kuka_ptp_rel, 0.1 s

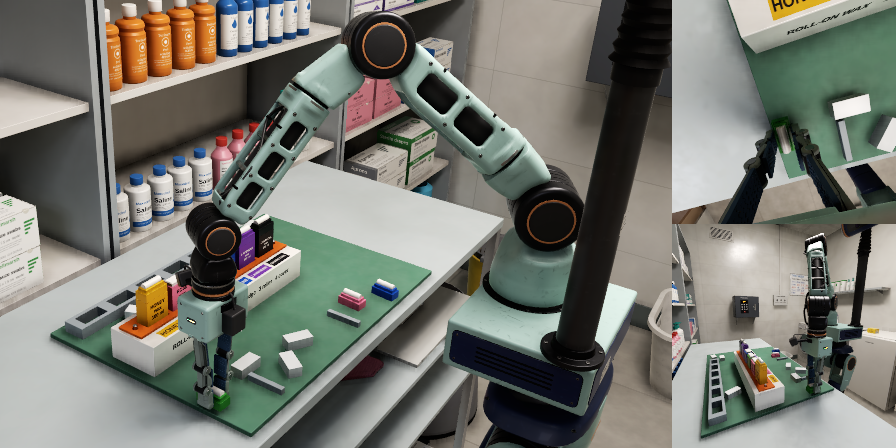R joints -28 45 17 101 -20 37 60, 407 335 43, 0 1 -100, -4 -100 -1, 24. Torso joints 436. Base. Camera -249 1133 847, 44 -78 -44, -85 -52 6

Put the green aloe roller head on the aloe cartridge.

PTP_REL {A1 0.30, A2 -0.84, A3 -0.75, A4 -0.22, A5 1.18, A6 0.79, A7 1.94}
GRIP(1.0)
